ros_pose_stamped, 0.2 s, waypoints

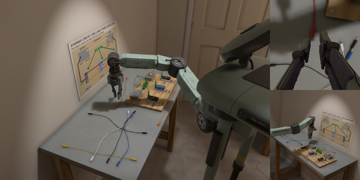R 781 183 93, 3 -4 -100, -78 -63 0, 17. Base. Camera -180 715 823, 69 -48 -54, -58 -81 -2
pose: {position: {x: 0.7810, y: 0.1827, z: 0.0932}, orientation: {x: 0.903, y: -0.429, z: 0.020, w: 0.011}}
gripper: {position: 0.0167}
base: {forward: 0.0000, left: 0.0000, turn_left: 0.000}

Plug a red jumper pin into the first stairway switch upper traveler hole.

pose: {position: {x: 0.7802, y: 0.1928, z: 0.0792}, orientation: {x: 0.890, y: -0.456, z: 0.002, w: -0.001}}
